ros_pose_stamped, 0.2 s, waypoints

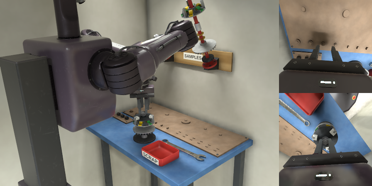R 427 60 994, 0 0 -100, -68 74 0, 18. L 600 220 923, 0 0 -100, -13 -99 0, 40. Base. Camera -411 -786 1472, 66 68 -31, 70 -71 -5
right_pose: {position: {x: 0.4272, y: 0.0595, z: 0.9937}, orientation: {x: -0.364, y: 0.931, z: 0.001, w: 0.001}}
right_gripper: {position: 0.0182}
left_pose: {position: {x: 0.5996, y: 0.2205, z: 0.9230}, orientation: {x: -0.998, y: 0.063, z: -0.001, w: 0.002}}
left_gripper: {position: 0.0401}
base: {forward: 0.0000, left: 0.0000, turn_left: 0.000}

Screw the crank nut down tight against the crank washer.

right_pose: {position: {x: 0.4274, y: 0.0595, z: 0.9932}, orientation: {x: -0.315, y: 0.949, z: 0.000, w: 0.000}}
right_gripper: {position: 0.0292}
left_pose: {position: {x: 0.5998, y: 0.2205, z: 0.9231}, orientation: {x: -0.998, y: 0.063, z: -0.001, w: 0.002}}
base: {forward: -0.0001, left: 0.0001, turn_left: 0.000}
